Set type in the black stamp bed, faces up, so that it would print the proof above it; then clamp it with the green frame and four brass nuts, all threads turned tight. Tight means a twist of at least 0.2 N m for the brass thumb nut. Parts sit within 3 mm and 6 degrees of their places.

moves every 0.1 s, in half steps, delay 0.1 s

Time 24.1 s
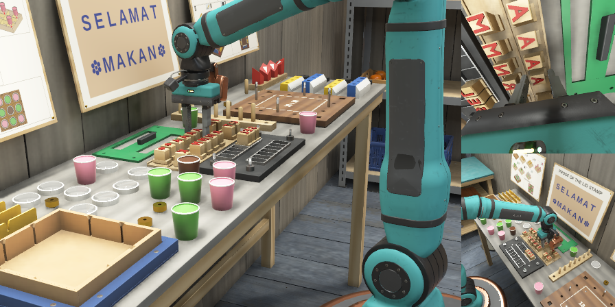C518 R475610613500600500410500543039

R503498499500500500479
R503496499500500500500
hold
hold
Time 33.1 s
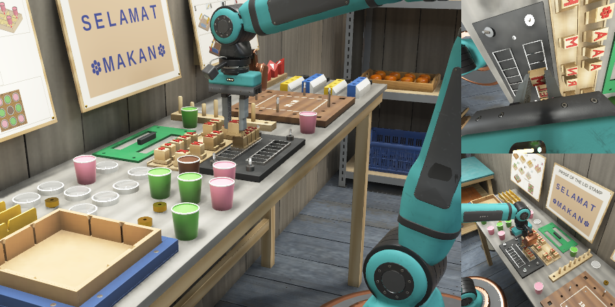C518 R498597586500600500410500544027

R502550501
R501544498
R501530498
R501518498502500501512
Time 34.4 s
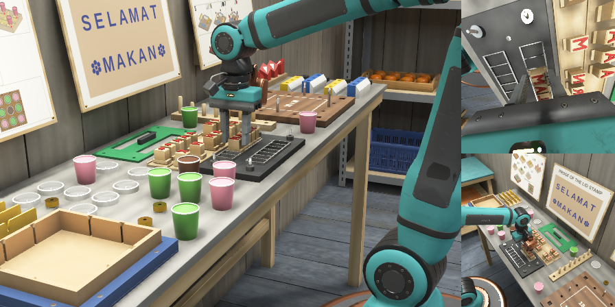C518 R498604586500600501410499544039

R477454517
R453466536
R433484550
R422494557
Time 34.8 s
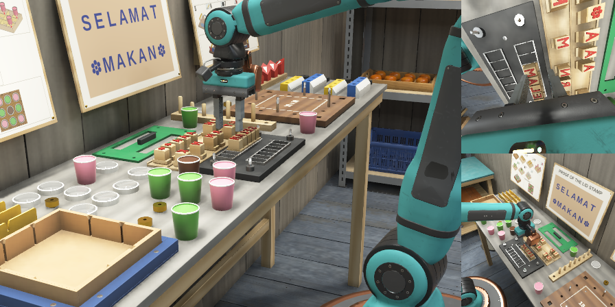C518 R492598591500600501410500543039

R419502560
R420508558
R428514551
R440516542
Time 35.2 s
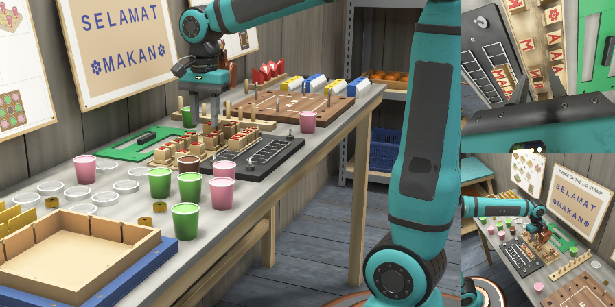C518 R477599602500600500410500543039

R458516530
R474512518
R489508508
hold
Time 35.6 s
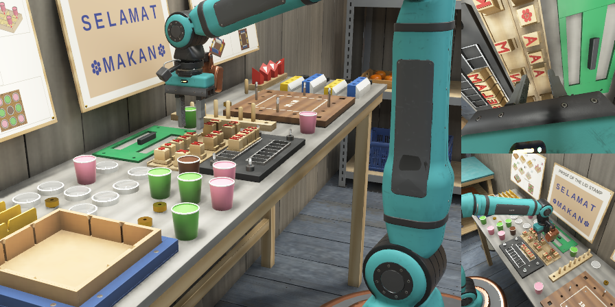C518 R471602606500600500410500543039

hold
hold
R502518501
R503536499
R501544498
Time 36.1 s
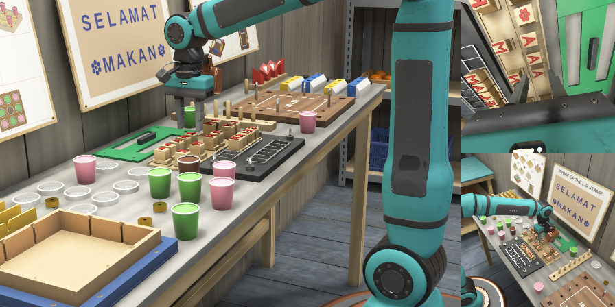C518 R471605606500600501410499543039

R501534498
R501518498
hold
hold
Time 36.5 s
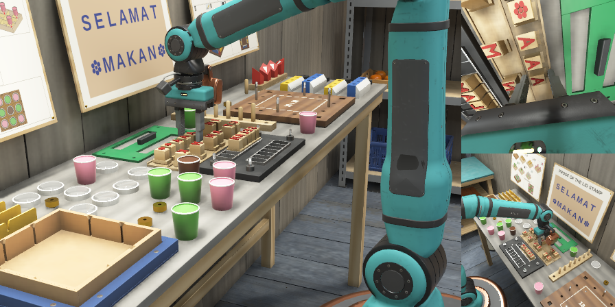C518 R471610606500600501410500543039

R501498498499500502479
hold
hold
hold
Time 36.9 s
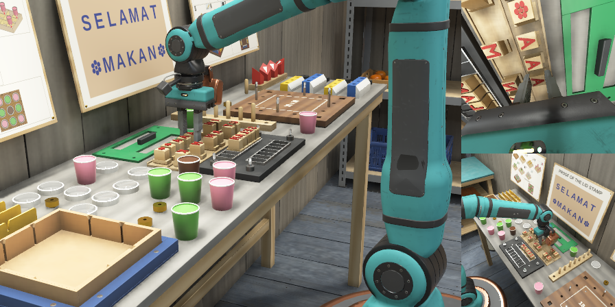C518 R471610606499600500410499543027

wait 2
R502484501
R502468501
R503444499
R506430494
R524434474
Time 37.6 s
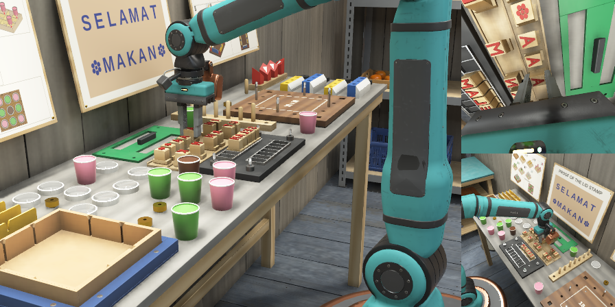C518 R471604606499600500410499544027

R548450451
R569466429
R579476420
R583482416
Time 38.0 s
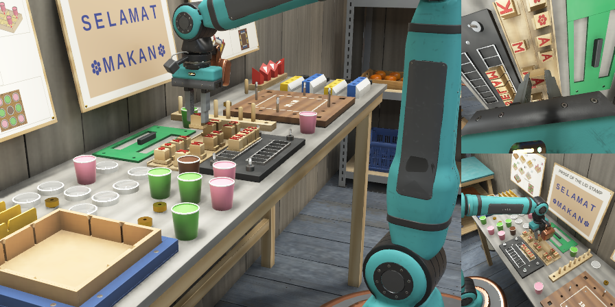C518 R480595597499600500410499544027

R582490418
R572498428
R554506443
R533514466
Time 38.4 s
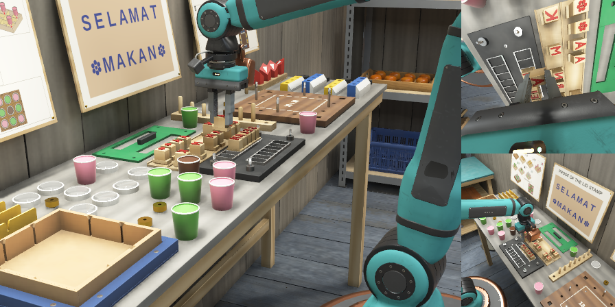C518 R493594584499600501410498544027

R515516485
R505514496
hold
hold
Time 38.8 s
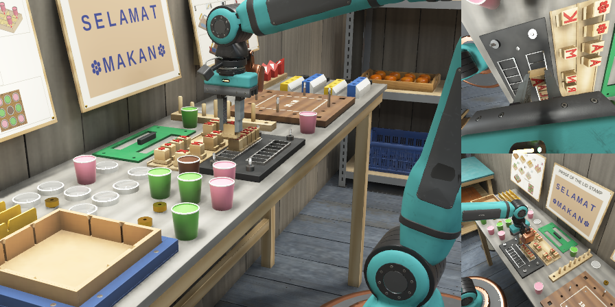C518 R496597581499600500410499543027

hold
R503520499
R503540499501500498500
R503550499
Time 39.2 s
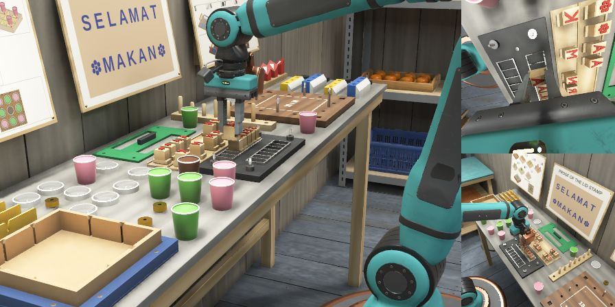C518 R496600581499600500410499543027

R501544498
R501530498
R503518499500500500512
R503508499
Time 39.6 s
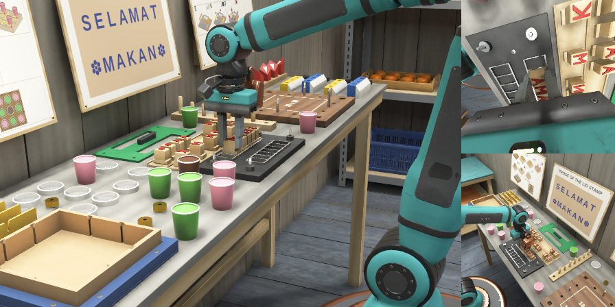C518 R496607581500600500410500543027

hold
hold
hold
R500498500
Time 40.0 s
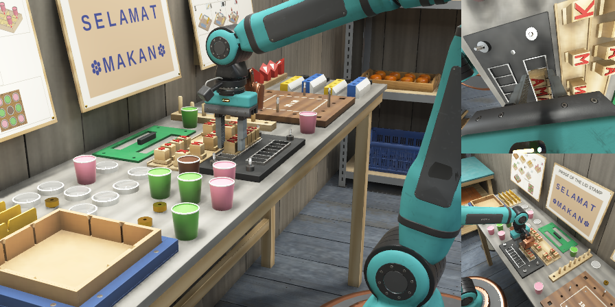C518 R496607581500600500410500543039

hold
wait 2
R503486499
R503474499
R501458498
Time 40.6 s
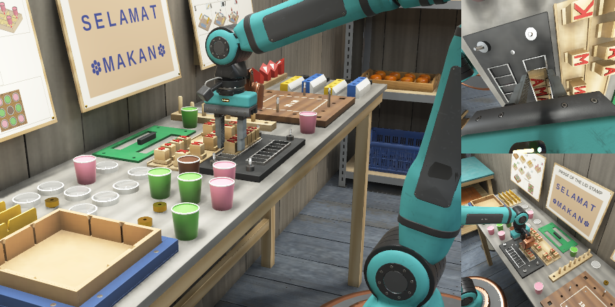C518 R496606581500600500410500543039

R502452505
R500456537
R498466574
R497482604
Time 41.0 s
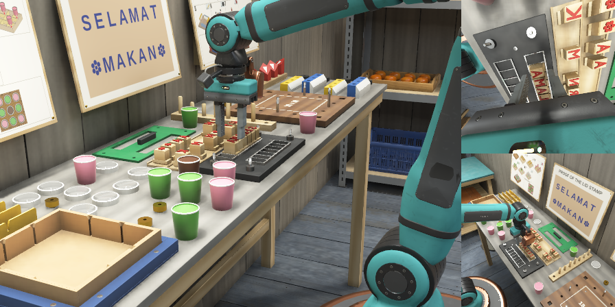C518 R496599584500600500410500543039

R496494619
R496504626
R497510624
R500512612
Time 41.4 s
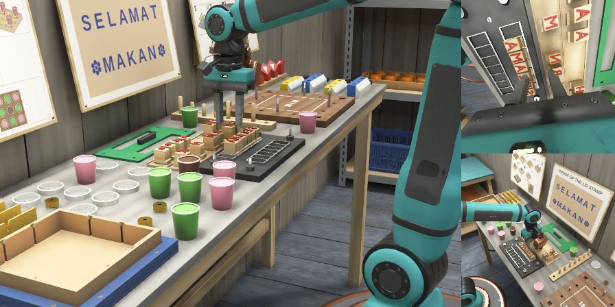C518 R495598605500600500410500543039

R500516594
R500516566
R499516543
R500508521
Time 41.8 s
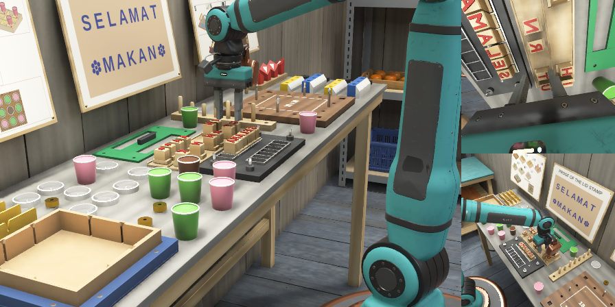C518 R494601621500600500410500543039

hold
hold
hold
hold
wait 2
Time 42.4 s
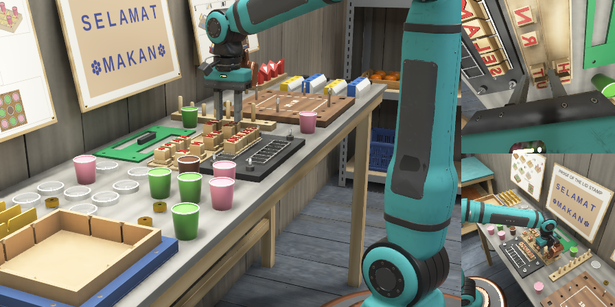C518 R494602622500600500410500543039

hold
R500498496
hold
R501498498
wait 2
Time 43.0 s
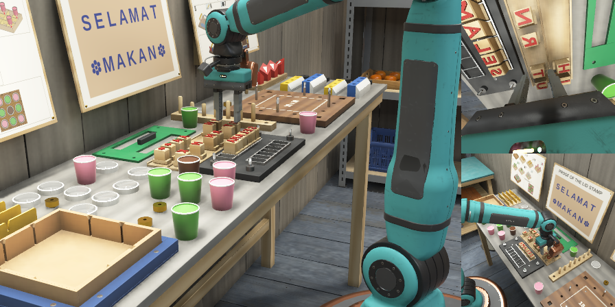C518 R494602622500600500410500543039

R501518498
R501536498
R501542498
R501534498
